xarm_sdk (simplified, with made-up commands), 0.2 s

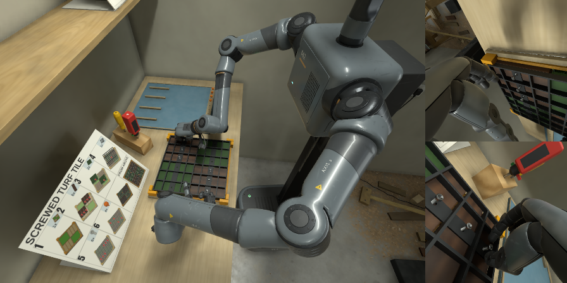R 559 -128 919, 9 -34 -93, 97 -19 16, 6, tips 16 30 124, 25 62 125, 6 44 72, -13 40 65. L 486 195 997, -3 -97 -24, 76 -18 63, 94, tips 17 8 123, 29 -101 125, 6 -103 125, -13 -40 67. Base. Camera 448 561 1726, -3 -63 -77, -100 5 0
right.set_servo_cartesian([558.7, -128.1, 919.0, 170.1, 18.4, 75.5])
right.set_gripper_position(56)
right.move_thumb(16.0, 29.8, 123.6)
right.move_index(24.8, 61.7, 124.6)
right.move_middle(5.6, 43.6, 72.4)
right.move_ring(-13.2, 40.5, 64.6)
left.set_servo_cartesian([486.4, 195.5, 997.1, 110.7, 48.0, 13.9])
left.set_gripper_position(829)
left.move_thumb(17.3, 8.2, 122.8)
left.move_index(28.6, -101.4, 124.6)
left.move_middle(5.6, -102.5, 124.6)
left.move_ring(-13.1, -40.3, 66.8)
base.move(0.0, 0.0, 0.0)

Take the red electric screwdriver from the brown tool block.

right.set_servo_cartesian([558.6, -128.2, 918.9, 170.1, 18.4, 75.5])
right.set_gripper_position(59)
right.move_thumb(17.0, 29.7, 123.6)
right.move_index(24.9, 62.4, 124.7)
right.move_middle(5.6, 43.6, 74.9)
right.move_ring(-13.2, 40.6, 65.8)
left.set_gripper_position(832)
left.move_thumb(17.2, 8.1, 122.8)
left.move_index(28.7, -101.4, 124.5)
left.move_middle(5.6, -103.0, 124.6)
left.move_ring(-13.2, -40.5, 66.9)
